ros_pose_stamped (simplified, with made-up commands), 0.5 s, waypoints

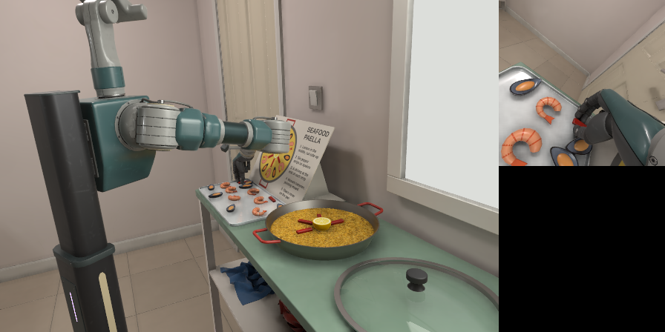R 615 73 19, 0 1 -100, 49 87 1, 11, tips 15 33 125, 23 60 126, 6 59 126, -10 40 66, -22 39 59. Base. Camera -451 -848 475, 75 61 -27, 61 -79 -7
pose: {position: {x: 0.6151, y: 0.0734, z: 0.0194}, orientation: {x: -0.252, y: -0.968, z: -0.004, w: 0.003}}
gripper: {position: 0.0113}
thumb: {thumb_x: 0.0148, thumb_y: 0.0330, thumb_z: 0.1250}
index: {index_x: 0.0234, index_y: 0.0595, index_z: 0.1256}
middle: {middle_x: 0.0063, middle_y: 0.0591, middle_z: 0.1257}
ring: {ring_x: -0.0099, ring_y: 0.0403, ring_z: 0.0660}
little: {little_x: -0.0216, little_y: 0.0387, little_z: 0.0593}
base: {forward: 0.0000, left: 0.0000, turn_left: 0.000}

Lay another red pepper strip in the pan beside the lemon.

pose: {position: {x: 0.6150, y: 0.0731, z: 0.0346}, orientation: {x: -0.252, y: -0.968, z: -0.004, w: 0.003}}
gripper: {position: 0.0000}
thumb: {thumb_x: 0.0158, thumb_y: 0.0450, thumb_z: 0.1212}
index: {index_x: 0.0234, index_y: 0.0554, index_z: 0.1236}
middle: {middle_x: 0.0063, middle_y: 0.0551, middle_z: 0.1227}
ring: {ring_x: -0.0099, ring_y: 0.0404, ring_z: 0.0614}
little: {little_x: -0.0205, little_y: 0.0400, little_z: 0.0559}
base: {forward: 0.0000, left: 0.0001, turn_left: 0.000}
